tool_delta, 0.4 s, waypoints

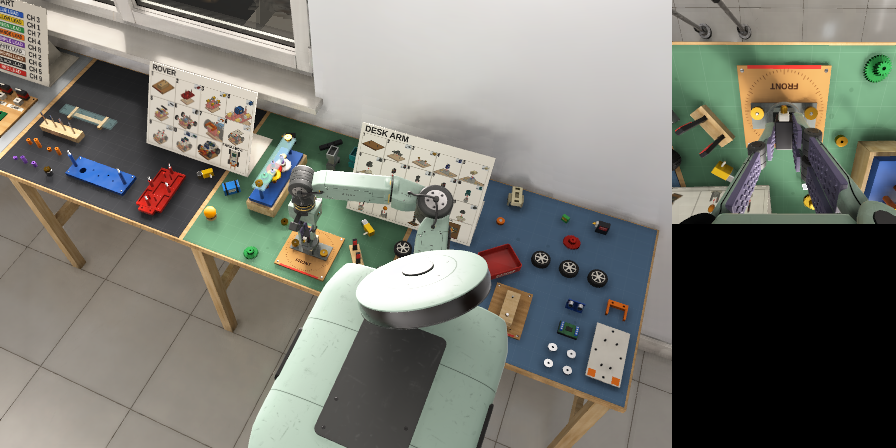R -136 1560 1066, 0 100 0, -91 0 41, 19. Base. Camera 1669, -3 82 57, 100 3 0

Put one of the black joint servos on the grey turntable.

R500500500500500500512 B500500500
